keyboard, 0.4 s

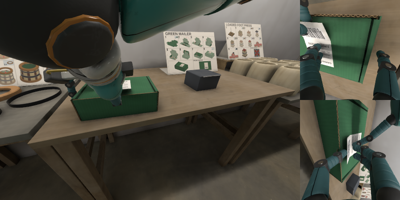R -96 113 260, -18 57 80, -20 -82 53, 13, tips 0 -15 145, 12 15 147, -12 15 147. L -185 146 309, 25 96 9, -95 26 -19, 126, tips 0 76 146, 12 -76 146, -12 -76 146. Base. Head -15 31. Camera 995, 0 52 86, 100 0 0

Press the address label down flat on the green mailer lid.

R> d1 s3 x1 L> index 0 2 1 middle 0 2 1
